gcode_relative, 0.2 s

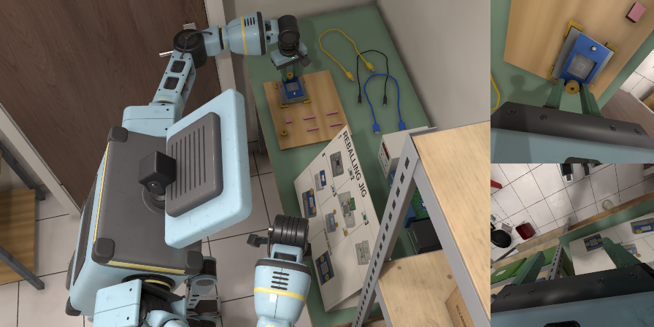R 409 -140 1098, 0 0 -100, 0 100 0, 110. L 446 625 917, 1 -1 -100, -92 -40 -1, 31. Base. Camera 397 -621 2363, -6 53 -85, 100 -2 -9

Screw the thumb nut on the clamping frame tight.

T2 G91 G1 X0.0 Y-0.2 Z0.4 A-0.2 B0.4 C23.3 S31.3
